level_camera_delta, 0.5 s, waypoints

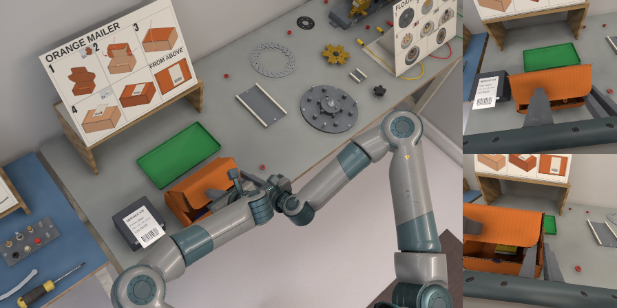R 138 1237 659, -55 53 64, 77 3 64, 14. L 45 1191 576, -41 77 50, 77 0 64, 0. Base. Camera 1360, 8 86 51, 100 -9 0

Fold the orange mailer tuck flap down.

R521471517499456495500 L500501501500500500501 B500500500
